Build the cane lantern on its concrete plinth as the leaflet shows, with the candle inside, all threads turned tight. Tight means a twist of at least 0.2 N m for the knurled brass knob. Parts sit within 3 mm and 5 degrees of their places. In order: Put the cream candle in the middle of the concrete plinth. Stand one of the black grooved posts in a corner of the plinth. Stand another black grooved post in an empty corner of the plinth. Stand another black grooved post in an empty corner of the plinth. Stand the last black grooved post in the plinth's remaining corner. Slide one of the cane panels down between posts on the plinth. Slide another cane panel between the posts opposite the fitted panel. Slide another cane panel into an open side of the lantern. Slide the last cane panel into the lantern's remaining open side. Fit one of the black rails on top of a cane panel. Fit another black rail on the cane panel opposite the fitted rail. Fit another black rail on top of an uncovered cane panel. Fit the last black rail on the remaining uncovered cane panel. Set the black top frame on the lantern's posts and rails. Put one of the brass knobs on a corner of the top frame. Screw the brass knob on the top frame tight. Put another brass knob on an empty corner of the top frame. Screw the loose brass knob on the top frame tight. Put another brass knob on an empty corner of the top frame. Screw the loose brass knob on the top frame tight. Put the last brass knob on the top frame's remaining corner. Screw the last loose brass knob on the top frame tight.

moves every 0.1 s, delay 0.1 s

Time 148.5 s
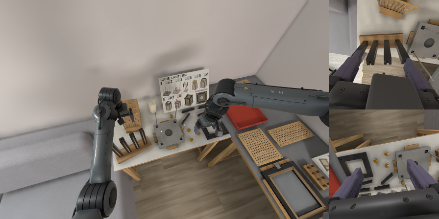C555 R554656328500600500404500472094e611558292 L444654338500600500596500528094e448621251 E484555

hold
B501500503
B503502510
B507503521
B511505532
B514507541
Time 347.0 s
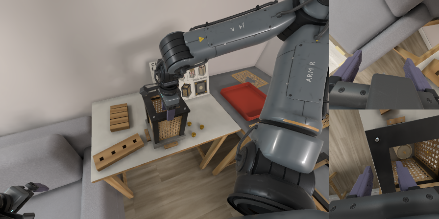C548 R508613340500600501466499594050e580520332 L387645263481596518545493589094e460635204 E437548

R504482501
R508491503
R516497506
R529500511
R539501516
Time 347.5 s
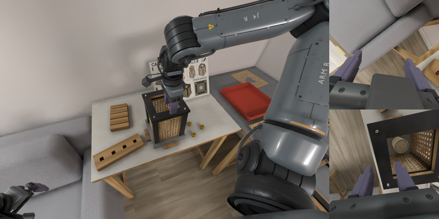C548 R512605341499600501466499594046e585519329 L387645263481596518545493589094e460635204 E437548

R545501518e533500480
R543500517e527494474
R535500513
R524501509
R515501507
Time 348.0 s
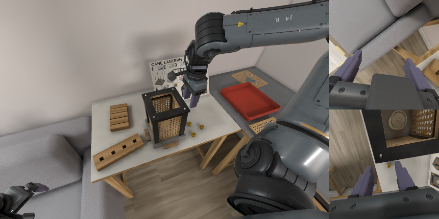C548 R533605350499600500466500594046e602520320 L387646263481596518545493589094e460635204 E437549

R512507506
R517519507
R524532509
R530542512e516521506
R532548513
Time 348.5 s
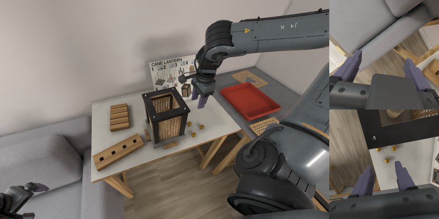C548 R543613354500600500466500594046e607524319 L387645263481596518545493589094e460635204 E437548

R532550513
R528552511
R518556508
R510555505e492516520
R507550503
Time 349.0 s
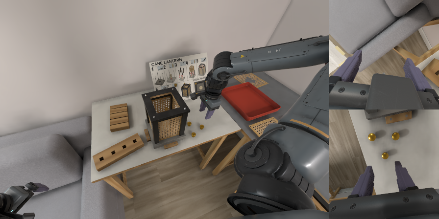C548 R558642360500600500466500594046e612535324 L387646263481596518545493589094e460635204 E437548

R506540502
R504528502
R503517501
R501508501
hold
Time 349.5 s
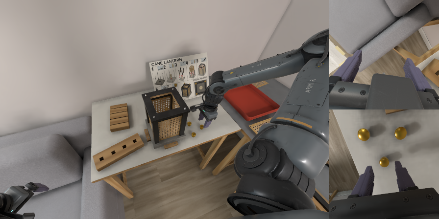C548 R561661362500600500466500594046e609542332 L387645263481596518545493589094e460635204 E437548

hold
R500506500
R500514500
R499520500
R499522500
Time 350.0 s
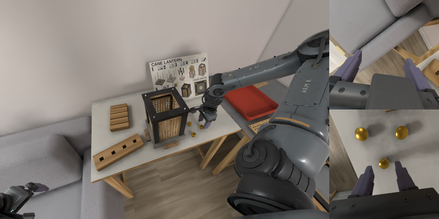C548 R561665362500600501466499594046e608544333 L387645263481596518545493589094e460635204 E437548

R500519500
R501514500
R501508500
R500502500
hold
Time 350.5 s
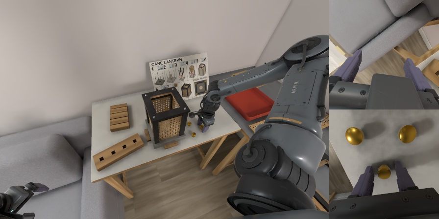C548 R561673362500600500466499594046e606549337 L387645263481596518545493589094e460635204 E437548

R499499500500500500460
R500500500500500500460
R500500500500500500460
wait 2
R500500500499500500462
hold
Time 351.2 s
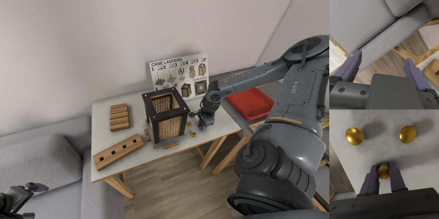C548 R561673362500600500466500594025e606549337 L387645263481596518545493589094e460635204 E437548

hold
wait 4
R500490500
R500478500
R498462500
R496450499500499500500e509476479
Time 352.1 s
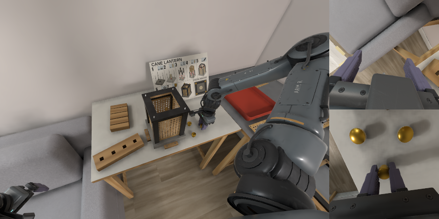C548 R561669362500600500466500594025e607546335 L387645263481596518545493589094e460635204 E437548

R495443498500498500500e510473475
R494442497500497500500e507475476
R493444497500496499500
R491447496499496499500
R484451493499493500500
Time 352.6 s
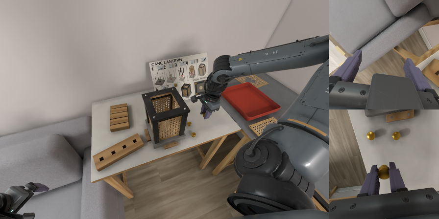C548 R558639360500600501462499592025e611532323 L387646263481596518545493589094e460635204 E437548

R476454490499490500500
R472455488499488500500
R471455488500487500500
R474461490500488500500
R479468491499491500500
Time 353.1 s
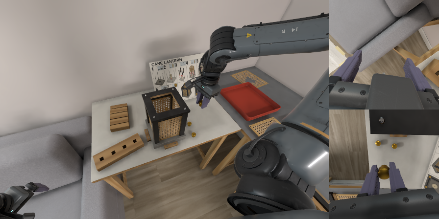C548 R548615356500600501447500585024e608522317 L387646263480596518545493589094e460635204 E437548

R484478494499493501500
R488487496500495501500
R490493496500496500500
R491495496500496500500
R491496496500496500500
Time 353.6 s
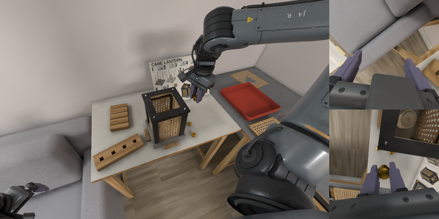C548 R537602351500600500435500576025e603518315 L387646263481596518545493589094e460635204 E437548

R492497497500496500500
R490498496500495500500
R488498495500495500500
R488499495500495500500
R490502496499495500500
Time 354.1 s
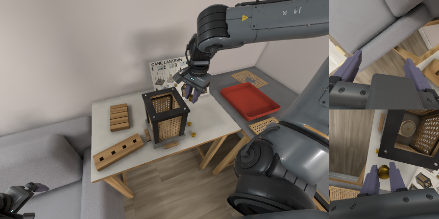C548 R532600349500600501429500570025e600516317 L387646263481596518545493589094e460635204 E437548

R491506496499496500500
R491509496500496501500
R494507497
hold
hold
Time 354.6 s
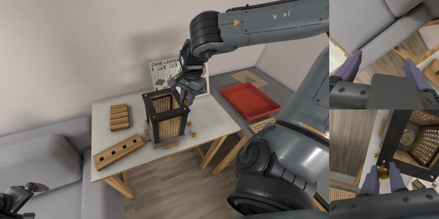C548 R527603347500600500424500565025e597517320 L387646263480596518545493589094e460635204 E437548

hold
R500507501500500499500
R500514501
R500514500
R500510500
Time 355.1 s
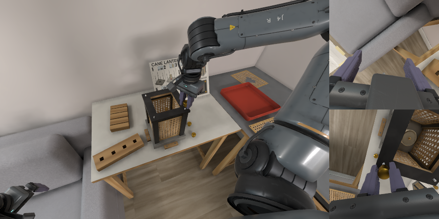C548 R527607347500600500424500565025e596518321 L387646263481596518545493589094e460635204 E437548

R501508500
R500506500500504500500
R500504500500522500500
R500502501500541500500
R500501501500551500500
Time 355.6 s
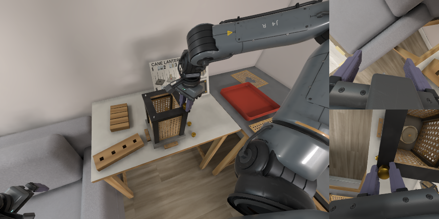C548 R527611347500600500440500580025e596520324 L387646263481596518545493589094e460635204 E437548

R500501501501553500500
R500501501501553500500
R500501501500553500500
R500501501500553500500e499499499
R500501501501553500500e498493494
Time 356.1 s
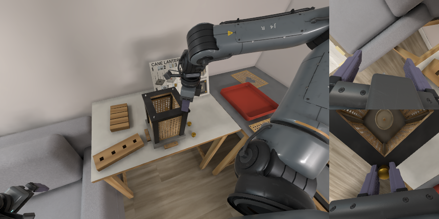C548 R527611347500600500535500594025e598524327 L387646263481596518545493589094e460635204 E437548

R500501501501553500500
R500501501500553500500
R500501501500553500500e500502502
R500501501500553500500e497493496
R500501501500553500500
